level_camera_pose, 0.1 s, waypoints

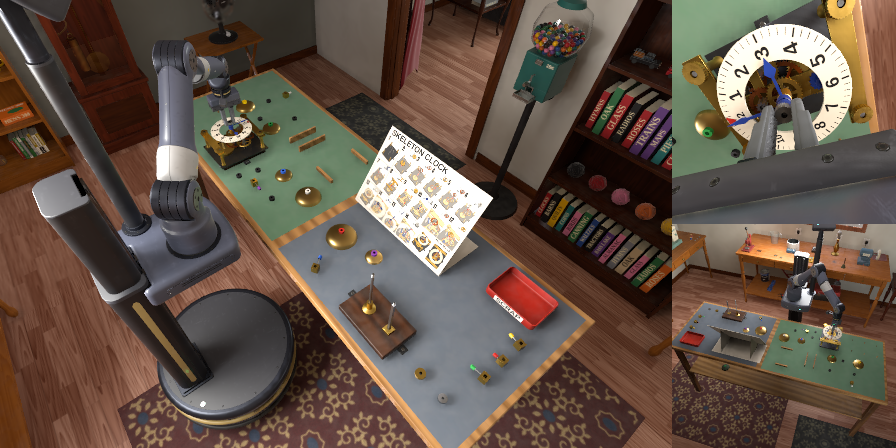R -417 947 1315, 0 100 1, -86 1 -51, 19. Base. Camera 1099, 0 77 64, 100 1 0
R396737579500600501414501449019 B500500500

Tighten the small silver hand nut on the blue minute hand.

R396737579500600501414501448029
